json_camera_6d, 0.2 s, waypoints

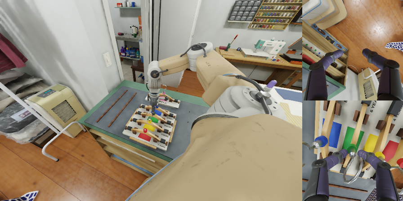R 18 75 702, 0 73 68, -12 68 -73, 20, tips 0 -19 146, 0 18 147. L -434 330 266, 0 73 68, -91 29 -31, 41, tips 0 29 146, 0 -29 146. Base. Head -48 43. Camera 652, 0 -73 -68
{"right": {"position": [0.018, 0.075, 0.702], "rotation": [0.993, 0.085, -0.086, -0.121, 0.676, -0.727], "gripper": 0.020, "thumb": [0.000, -0.019, 0.146], "index": [0.000, 0.018, 0.147]}, "left": {"position": [-0.434, 0.330, 0.266], "rotation": [0.423, 0.615, -0.666, -0.906, 0.286, -0.311], "gripper": 0.041, "thumb": [0.000, 0.029, 0.146], "index": [0.000, -0.029, 0.146]}, "base": [0.000, 0.000, 0.000], "head": [-0.842, 0.749]}

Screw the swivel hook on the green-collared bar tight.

{"right": {"position": [0.018, 0.074, 0.702], "rotation": [0.929, -0.250, 0.274, 0.371, 0.633, -0.680], "gripper": 0.020, "thumb": [0.000, -0.018, 0.146], "index": [0.000, 0.018, 0.147]}, "left": {"position": [-0.434, 0.330, 0.266], "rotation": [0.422, 0.615, -0.665, -0.906, 0.286, -0.311], "gripper": 0.041, "thumb": [0.000, 0.029, 0.146], "index": [0.000, -0.029, 0.146]}, "base": [0.000, 0.000, 0.000], "head": [-0.841, 0.749]}
